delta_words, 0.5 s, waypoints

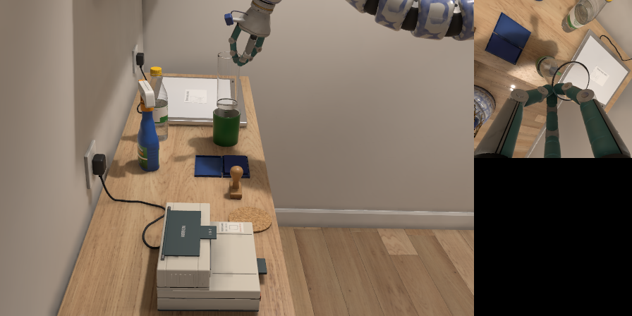R 33 414 1357, -29 95 14, -6 -16 99, 0, tips 0 -8 146, 9 5 147, -7 2 145. Camera 672, 3 47 88, 100 -5 0

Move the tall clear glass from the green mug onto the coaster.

R right 3 up 7 near 18 ccw 1 open 1t500511494i482487486m515493489
